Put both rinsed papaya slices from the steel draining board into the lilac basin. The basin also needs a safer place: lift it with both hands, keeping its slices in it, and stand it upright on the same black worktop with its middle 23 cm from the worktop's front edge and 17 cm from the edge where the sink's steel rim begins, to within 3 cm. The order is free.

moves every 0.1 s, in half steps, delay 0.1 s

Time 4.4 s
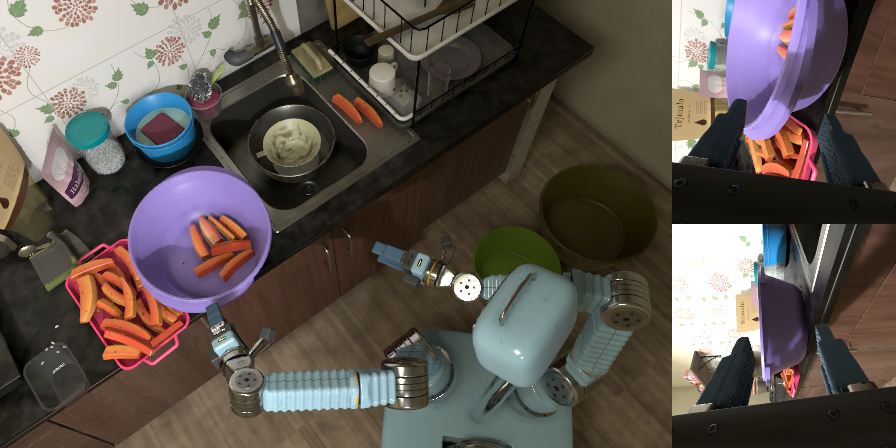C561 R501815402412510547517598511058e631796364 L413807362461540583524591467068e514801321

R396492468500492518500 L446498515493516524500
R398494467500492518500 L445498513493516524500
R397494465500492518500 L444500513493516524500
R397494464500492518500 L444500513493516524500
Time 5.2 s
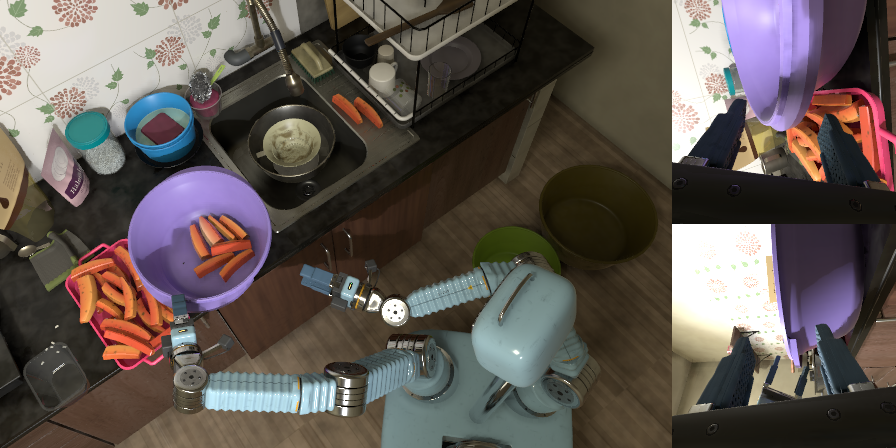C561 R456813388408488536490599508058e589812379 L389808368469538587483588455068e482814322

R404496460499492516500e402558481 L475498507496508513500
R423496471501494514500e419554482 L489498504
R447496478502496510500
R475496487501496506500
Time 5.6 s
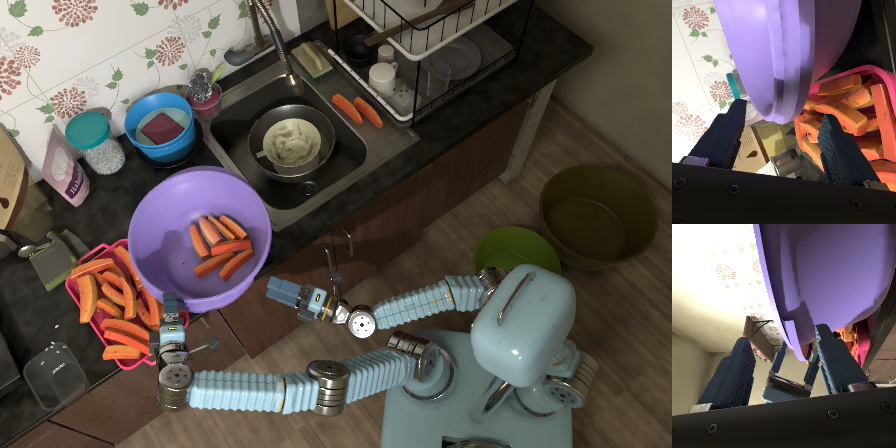C561 R440813382408479533481598507058e575820376 L385809369470538587477586454068e476818324

R493498493
L502496502
L502496502
hold
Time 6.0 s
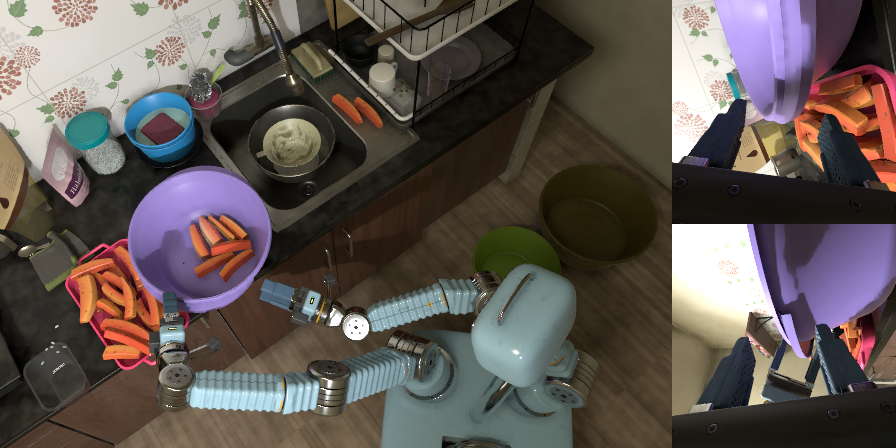C561 R438813381408478531479598507058e572823375 L385808369470538587477586454068e476817324

hold
R504494499 L504496499
R504492499 L506494499
hold
hold
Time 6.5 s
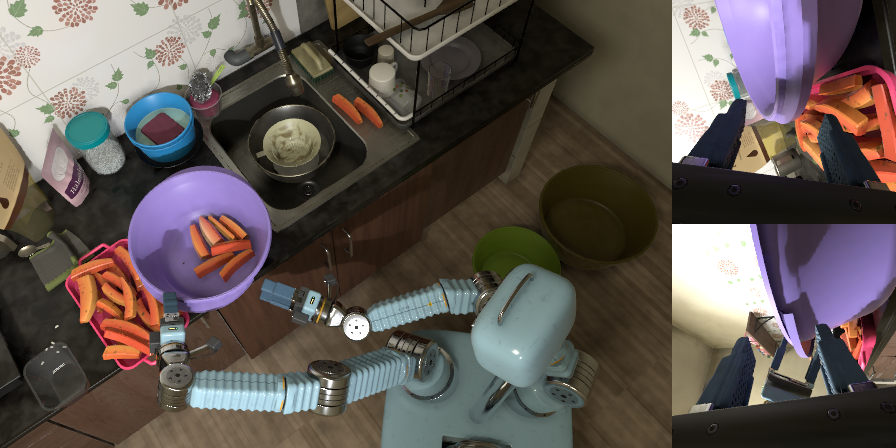C561 R438813380408478531479598507058e572822375 L386808369470538587477586454068e477817323

L502496502
hold
R500498502500502500488 L501500506500500500486
R491498504 L496510519
R483498507500502500500 L492516532
R478496511500502502500 L489518539498500502500
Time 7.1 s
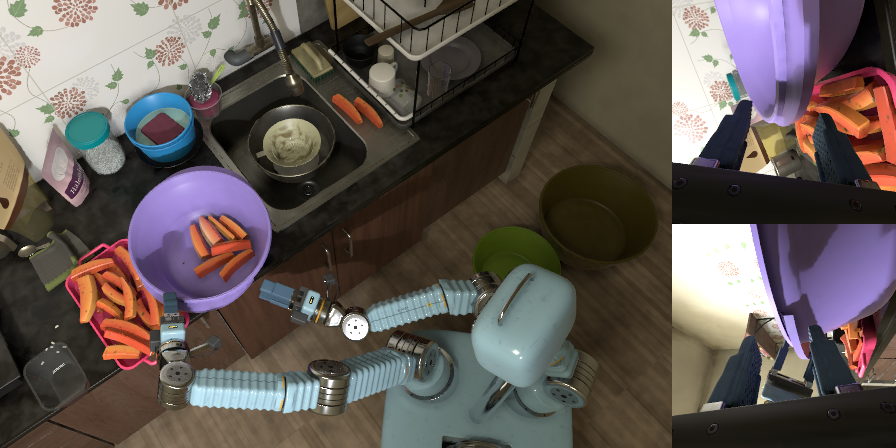C561 R437813381408478532479598507046e570824374 L385810372470538587477586454054e477817324

R475494509500502502500 L489516537
R477494509 L491514535
R481494508 L492512532
R485492507 L494510530
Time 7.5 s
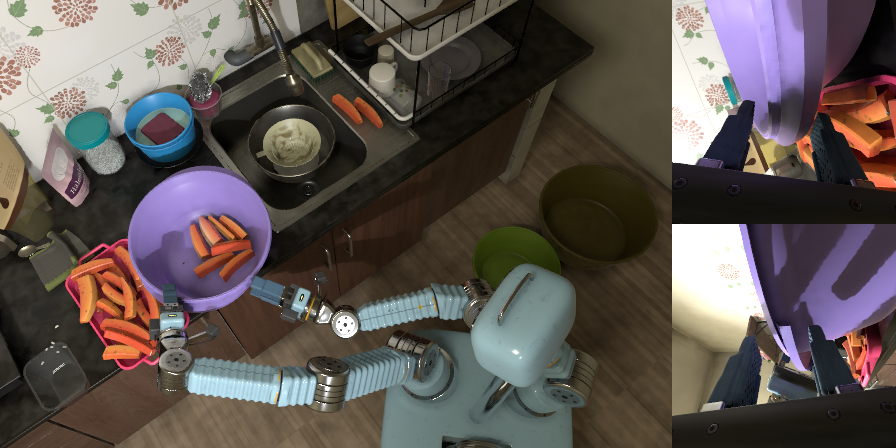C561 R431812383408477533479597508046e565828371 L382814379470539587476585454054e475817326

R489494504 L495506524
R496494501 L498502513
hold
hold
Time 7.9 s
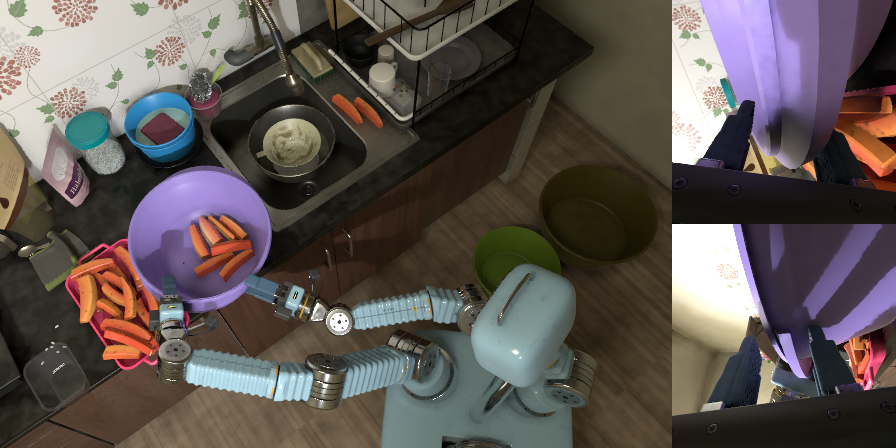C561 R429811384408477533479597508046e563830370 L381816384470539587476585454054e475817327

R502498500500500500460 L502496500500500500460
R502498500500500500460 L502496500500500500460
R502498500500500500460 L502498500500500500460
R502496500500500500469 L504496499502500500463
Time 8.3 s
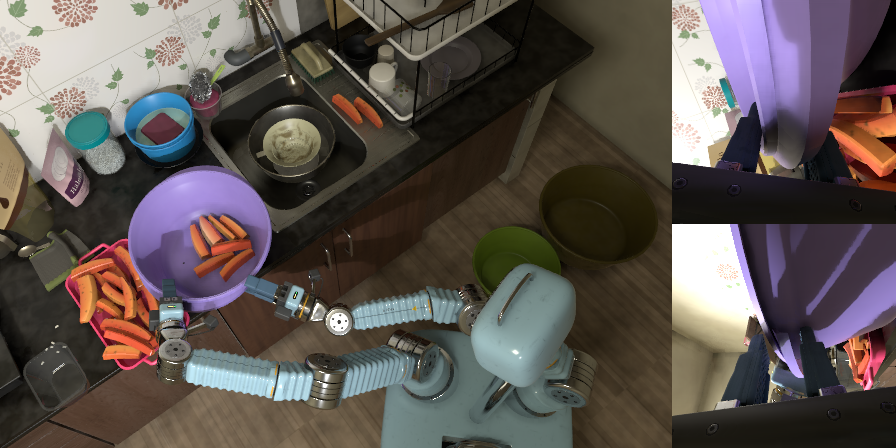C561 R429811384409477533479597508022e563830370 L380816384470539587476585453035e475817327

hold
hold
hold
hold
R500484502495498503500 L506482499506502501500
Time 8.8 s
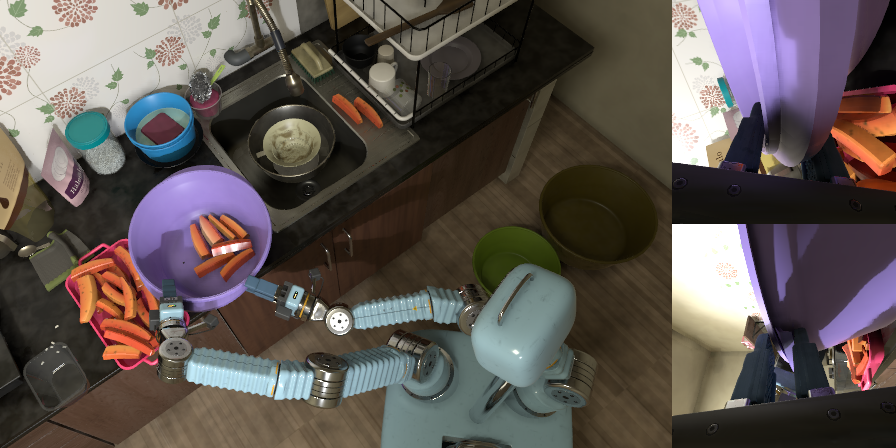C561 R429811384408478533480597510021e563829370 L381816384469540586477585453035e475817327

R501470506493496504500 L506466501508500500500
R505454513493494505500 L511450504508500500500
R506444519495492505500 L512442508511498502500
R505444527497490505500 L511444514511496502500
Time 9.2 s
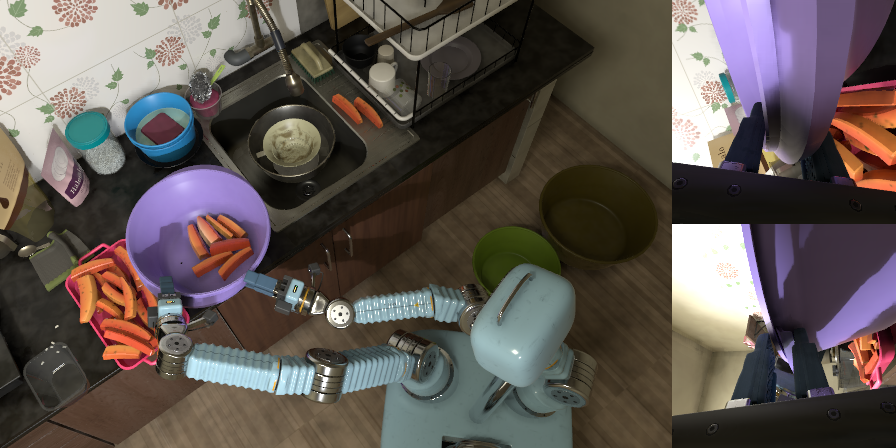C561 R429805387407479530480598506020e564828369 L381809384466541584479584450035e475815331

R505448536497488505500 L510448520511494502500
R503460536497488507500 L510460520511494502500e516484511
R502470530497490507500 L509470516511494502500
R501480516 L508482511
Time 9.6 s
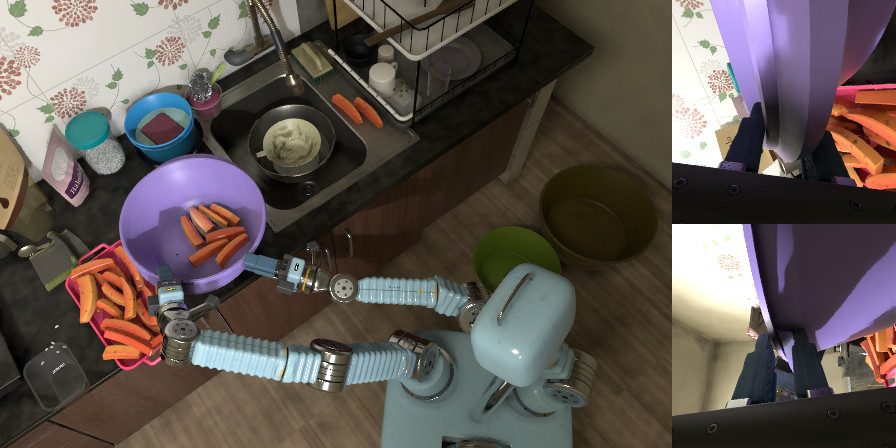C561 R430798394405479522479598504020e563830371 L382802387459540582482585450034e479811335

hold
hold
hold
R504478518499496504500 L513478514513502502500
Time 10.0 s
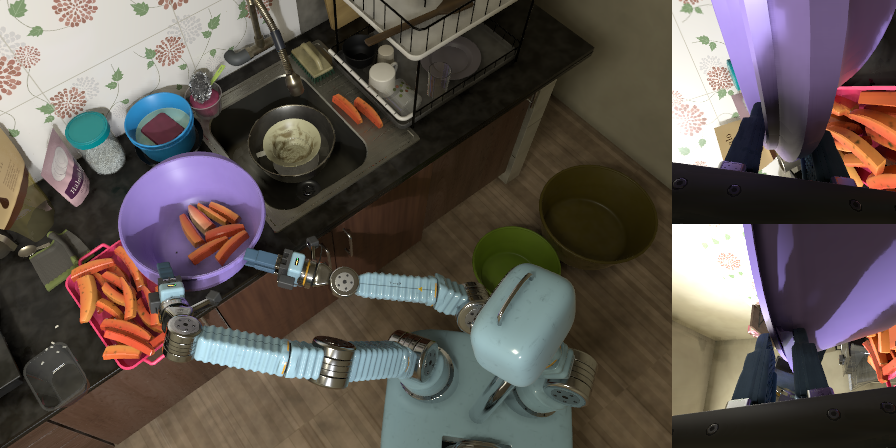C561 R430798395405479522479598504020e563830371 L382801388459541582483585449034e479810335

R507468535499494506500 L520470527515500503500
R507480545499494506500 L520482541513498504500
R501504547 L513504542509496502500
R494522540 L506522542
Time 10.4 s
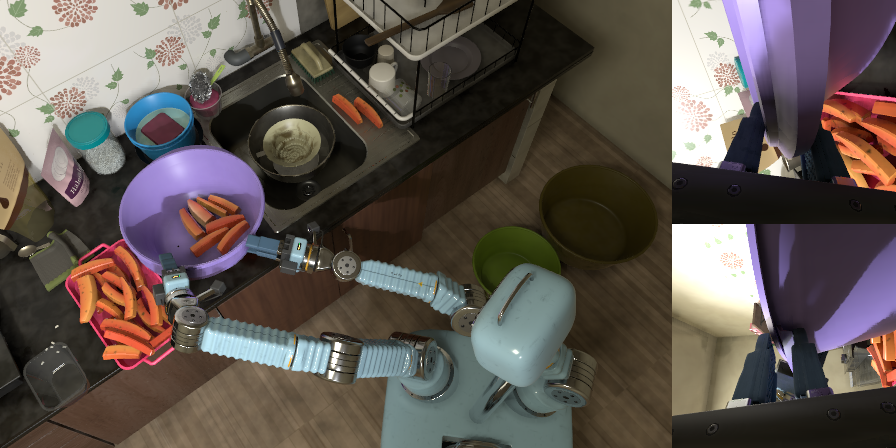C561 R431795403404478519478598504019e561833371 L384799393455537581485586452035e483807337

R490534531499502504500 L503530534507500503500
R490536522499504504500 L502532528
R493536518 L505528525507502503500
R494530511498504502500 L508524519507502503500
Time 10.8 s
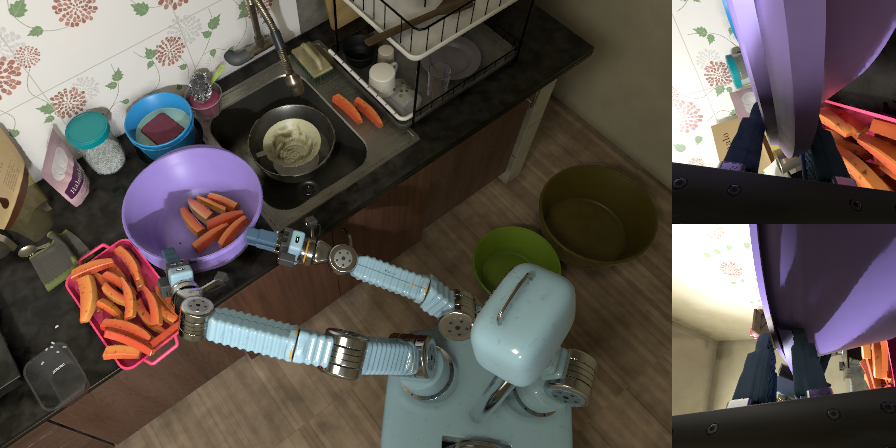C561 R429803412405476521477597505019e554845372 L382807400452537580486587452035e487805338

R495528507498506500500 L509522513504502501500
R495526503496506501500e494510499 L508520509502500500500
R494524501494504501500 L508520509
R494520499494502501500 L507520507500500502500
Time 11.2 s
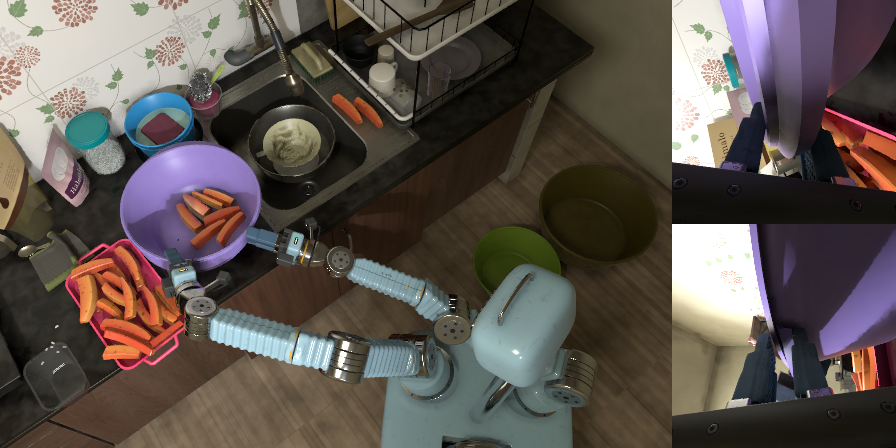C561 R428809415406475525477597507020e552850371 L381812401450535579488588454034e488805336

R495516497494502501500e496506499 L505518507498500502500
R497510495e502504500 L507512507496500503500
R500502492
hold
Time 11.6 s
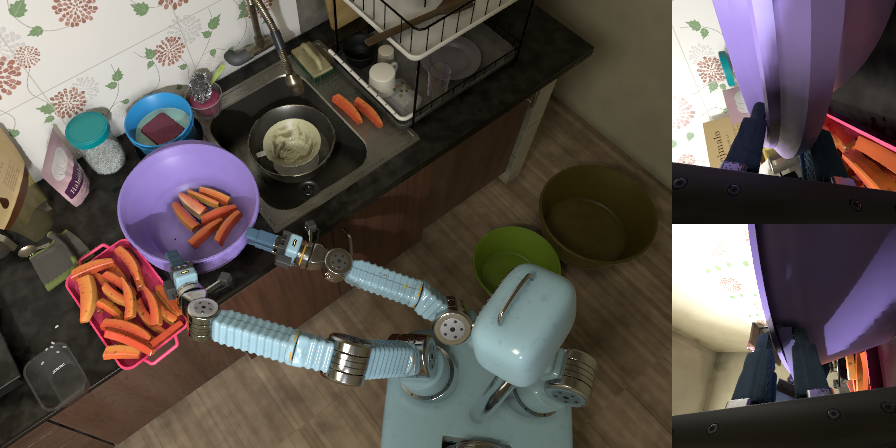C561 R427811416407476528477597508020e552851371 L381814402449534579489588454034e488805335

hold
R500498490496498501530 L507498507
L507494507
R502498491
R506496499496498501500
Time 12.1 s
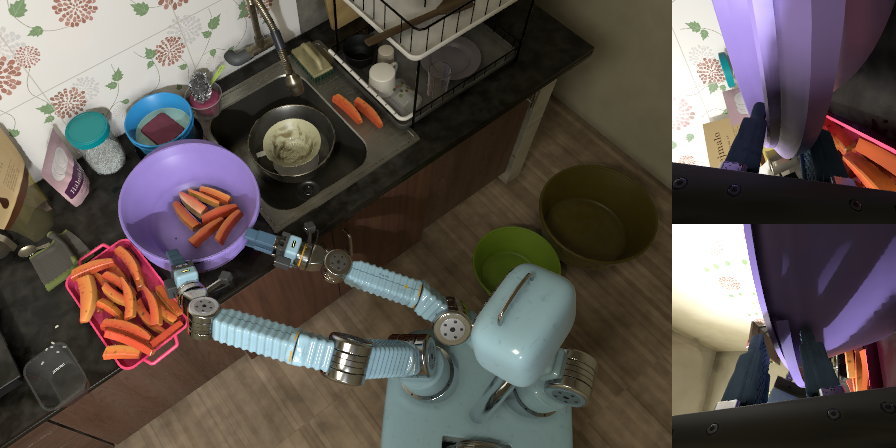C561 R426811415407476527477597507045e552851371 L382814402450535579489588454034e488804336

L504496499
hold
hold
hold
hold
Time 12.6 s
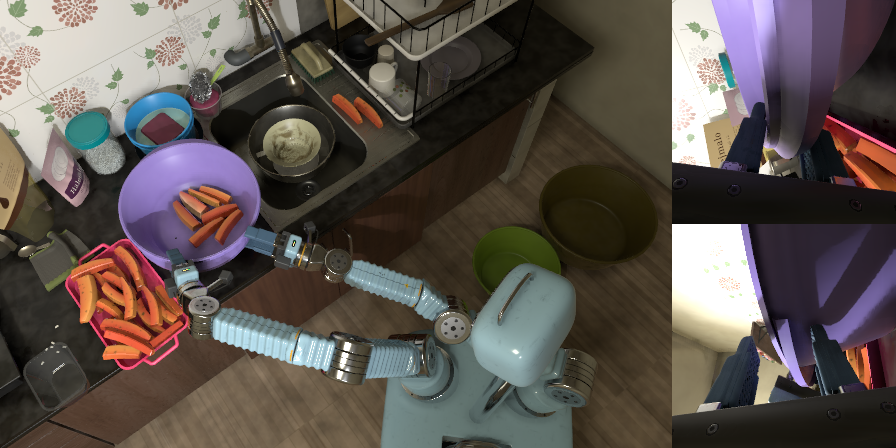C561 R426811415407476527477597505050e552850371 L382814402449535579489588454034e488804336

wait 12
R507502496500498498500e504472477 L500496500498502502500
R517502495e512428449 L496496501498504502500
R527502495500500502500e519408431 L495494503498506502500
R554480526502510510500e527392421 L492494502500506502500
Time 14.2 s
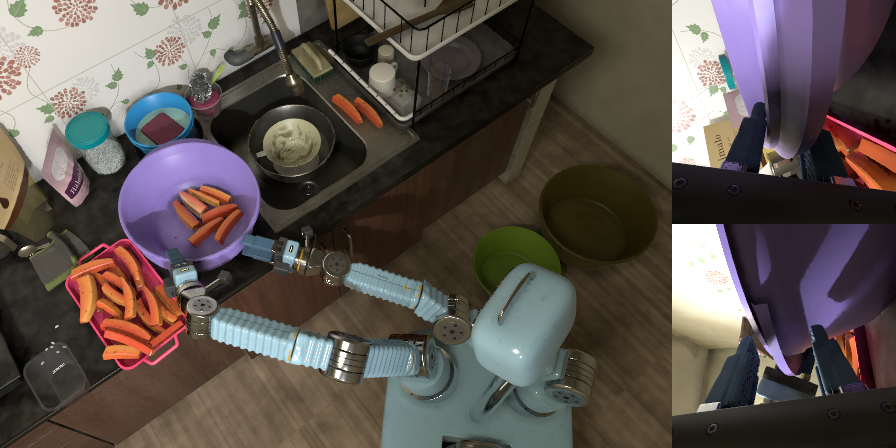C561 R422818406403484520484599504052e552848369 L380814403451535580488588454034e486806336

R600452580502522518500 L493492505500508502500
R635444626500534522500 L490494510498506500500
R663430671499546525500 L485494507497504496500
R671404672501546526500 L487492507498508500500
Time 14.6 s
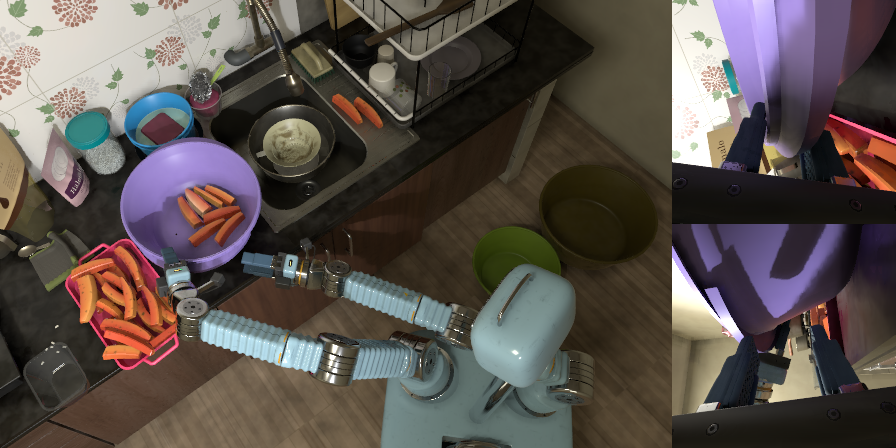C561 R431819412405482524483598505050e558831359 L377814404456535583485588455034e480809337

R623438616501532514500 L487492505498508502500
R552484547500514502500 L486496503498506502500
R513498512 L492498500500504500500
R507496503
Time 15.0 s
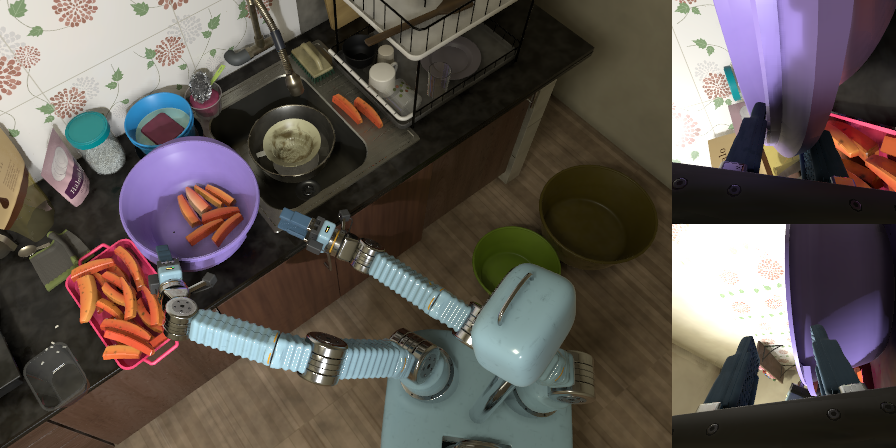C561 R448812428410476538478597508050e564822356 L374813405460535585483588456033e473814338

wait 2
L502496498
hold
R502498498
R499498496 L501496496
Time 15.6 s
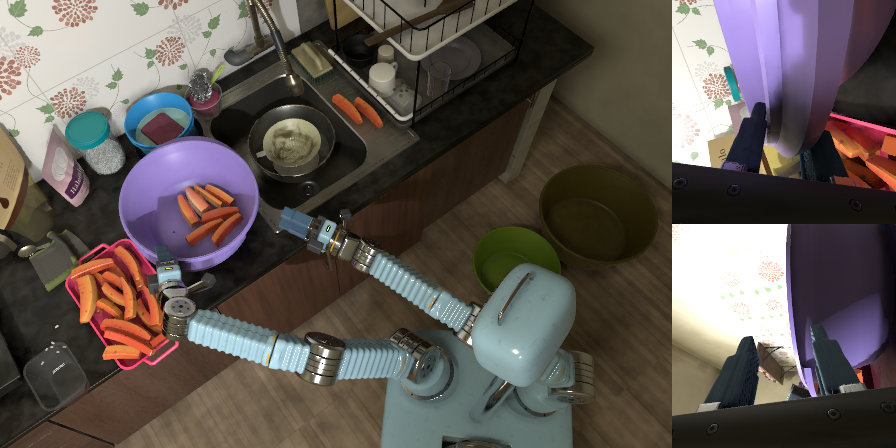C561 R448811428410477538478597508050e564822356 L374813405460535585483588455033e473814338

hold
R502498498
hold
hold
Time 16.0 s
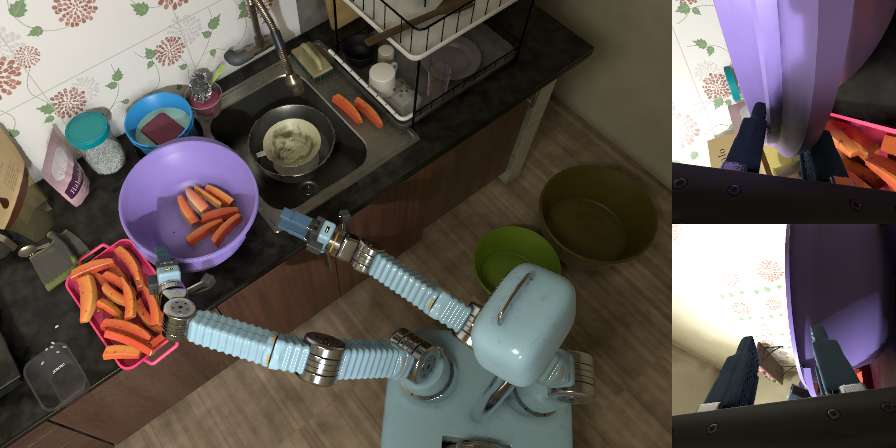C561 R448812427410477538478597508050e564823356 L374813405460535585483588456033e473814338

L495494493498500502500
L490494490
L485496489
L486496491500500502500
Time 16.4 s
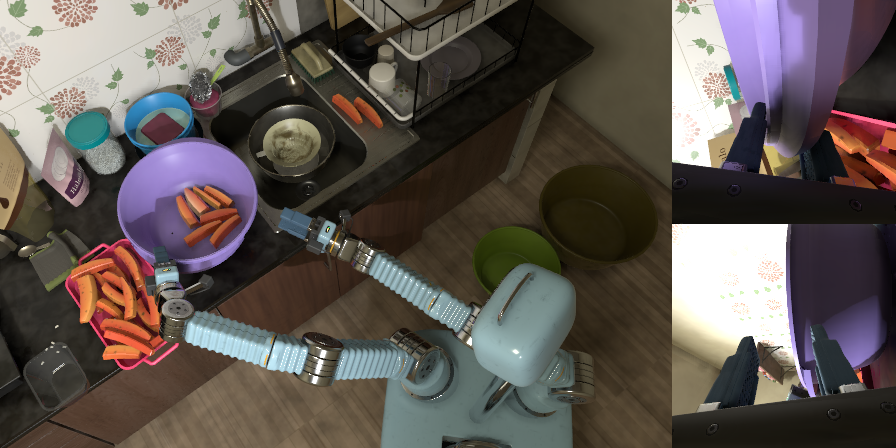C561 R448812427410477538478597508050e564823356 L373813404461535585482588455033e471815338

L488496490
L490496490498500502500
L495496493
hold
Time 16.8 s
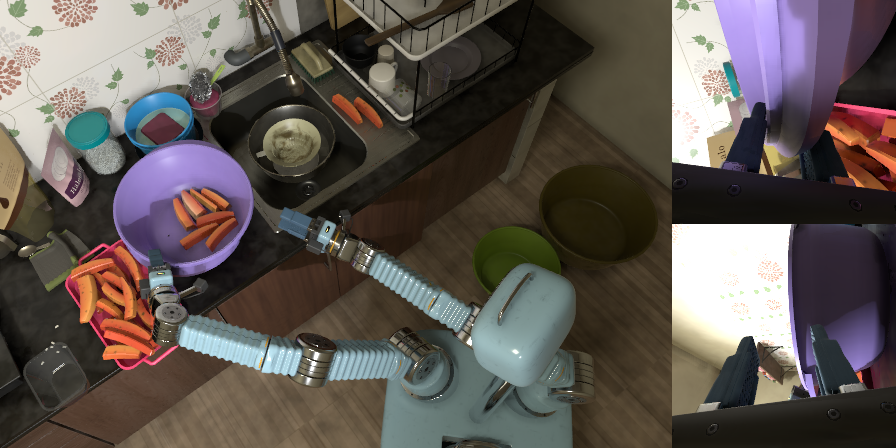C561 R448812427410477538478597508050e564823356 L370813402462535585482588456033e467819339

hold
L502496498498500502523
hold
L502498498
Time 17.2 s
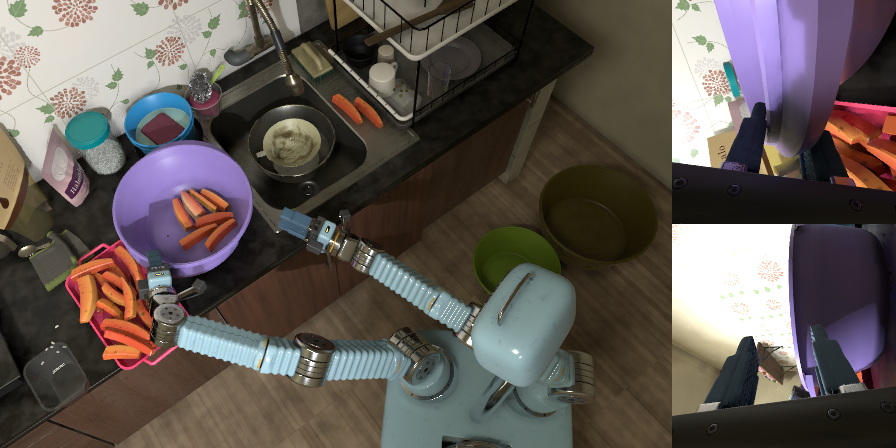C561 R448812427410477538478597508050e564823356 L370813402462535586481588456047e467820339

hold
R506496499 L503496495
R527498505498504498500 L507488474498500502500
R553498512495508495500 L514480448497500505500
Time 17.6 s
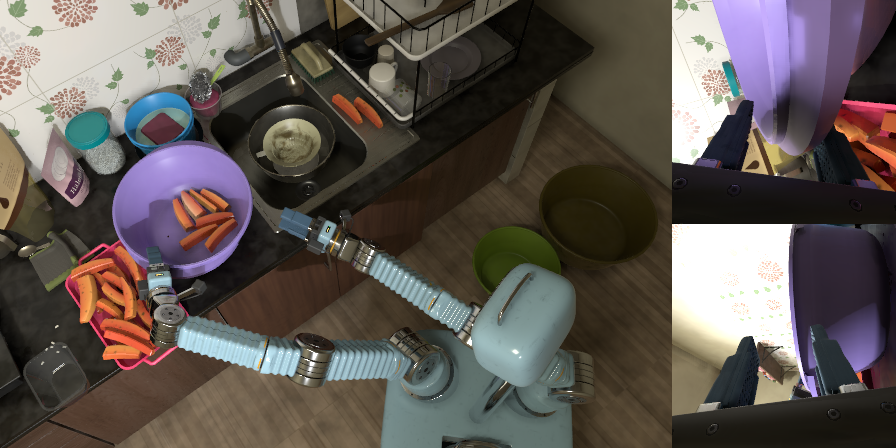C561 R449812428411477538478597508050e564822356 L370813401461535585481587455056e467819339

R581498518492512491500 L522470426496504509500
R598498523490514490500e566440483 L525460424493506514500
R607500526490516490500e575440485 L530446437488510521500e504498497
R609500527489516488500 L535438462484512530500e502492510
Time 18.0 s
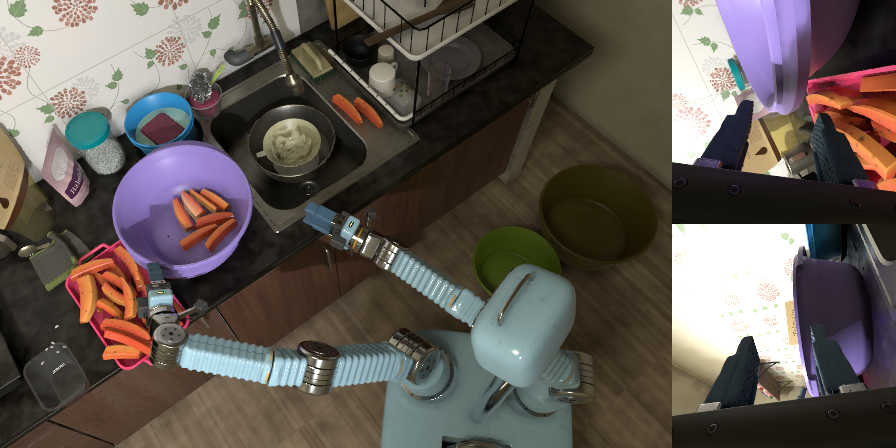C561 R469812433414485549485599503050e578809350 L375805386461536585470582451056e470818335

R607500526489516488500 L537448493482514532500e512484510
R609502527489518488500 L539464513482516532500e525476505
R611502527489518488500 L540478527482516532500e539468502
R611500527489516488500 L542484535482516534500
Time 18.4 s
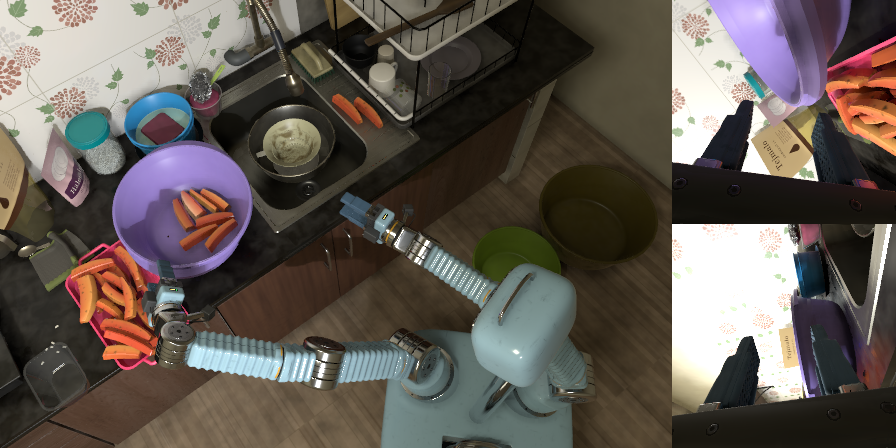C561 R492813438420497560494600497050e593799346 L382797387461538584446565446056e476812336

R609500527489516488500 L540488537482514532500
R612500529489518488500 L540488537482514532500
R611500527489518488500 L540490537482516532500
R611500525490518490500 L542490538482516532500
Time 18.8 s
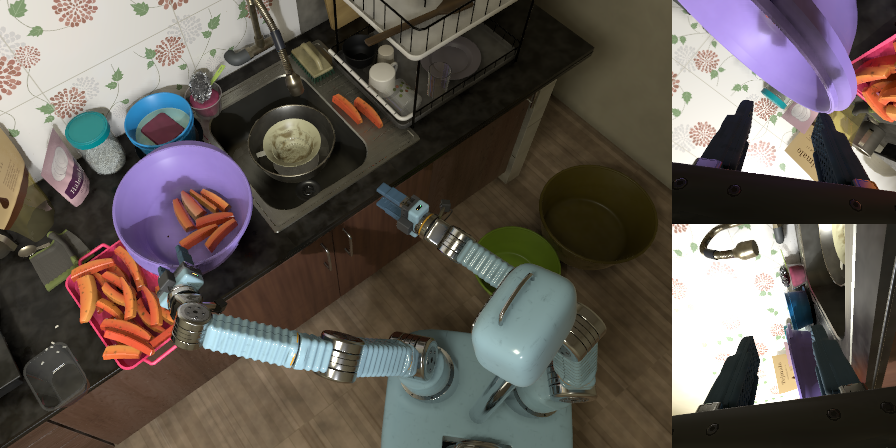C561 R516813444428508569501599490050e609794344 L390795395461540583427542445056e485805338

R611500525490518490500 L543492540482516532500
R611500527487516488500 L545492542482516532484
R611500525487516488500 L545494542482516530500
R613500526489518488500 L547494544482516530500
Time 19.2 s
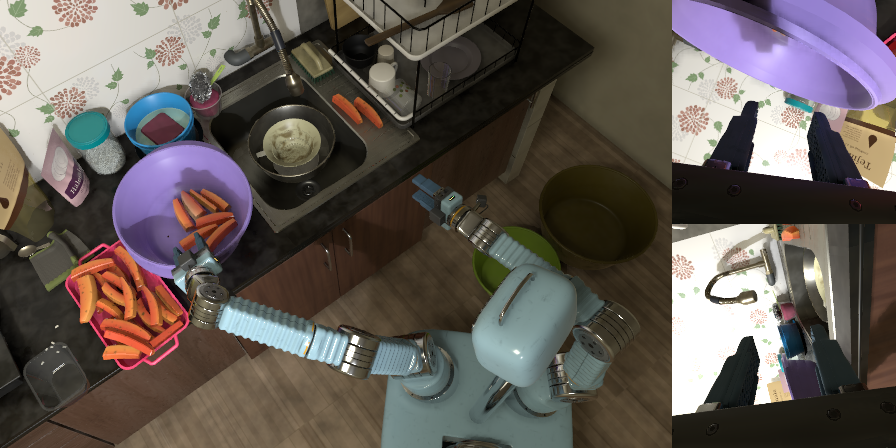C561 R536814449436518575507598482050e621792343 L398794403460542582416519450041e492802338

R611500523489518488500 L546494546482516530500
R611500525489518488500 L548494547482518532500
R611498523490516490500 L549496549484518532500
R604498522492516489500 L549498549484518530500
